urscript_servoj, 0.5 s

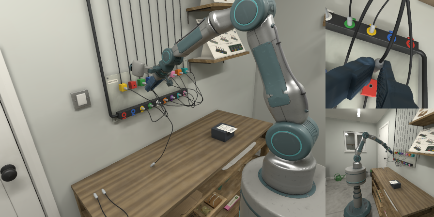R joints 2 16 102 11 15 -11, 717 -11 448, 74 2 -67, 0 100 3, 9. Torso joints 247. Base. Camera -81 679 716, 67 -66 -35, -72 -69 -9
servoj([0.0346, 0.2773, 1.7731, 0.1992, 0.2562, -0.1919])
rq_move(230)
set_torso([0.247])
set_base([0.000, 0.000, 0.0000])

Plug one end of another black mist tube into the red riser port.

servoj([0.0359, 0.4168, 1.6056, 0.1784, 0.2953, -0.2147])
rq_move(255)
set_base([0.000, 0.000, 0.0001])
